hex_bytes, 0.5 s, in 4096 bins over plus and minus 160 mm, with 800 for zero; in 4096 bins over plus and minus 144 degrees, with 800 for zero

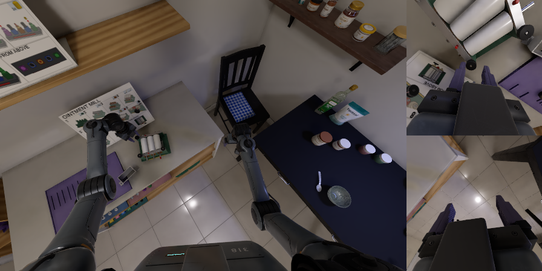R 189 823 265, 0 100 0, 100 0 6, 94. L -430 793 298, -1 100 0, -46 0 -89, 38. Base. Camera 921, 0 93 36, 100 0 0

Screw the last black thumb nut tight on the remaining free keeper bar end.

8008008008008008000007BED547B57FF8007448CA800800800
